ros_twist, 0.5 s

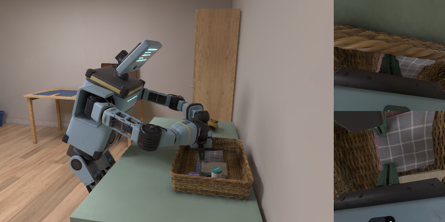R 586 -66 29, 8 34 -94, 100 0 8, 4. L 586 26 30, 9 -9 -99, 100 -2 9, 4. Base. Camera 614 -1327 622, -18 95 -25, 98 19 1

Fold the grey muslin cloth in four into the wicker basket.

right_twist: {linear: {x: 0.000, y: 0.003, z: -0.005}, angular: {x: 0.00, y: 0.00, z: 0.00}}
right_gripper: {position: 0.007}
left_twist: {linear: {x: 0.000, y: 0.000, z: -0.002}, angular: {x: 0.00, y: 0.00, z: 0.00}}
left_gripper: {position: 0.007}
cmd_vel: {linear: {x: 0.000, y: 0.000}, angular: {z: 0.000}}
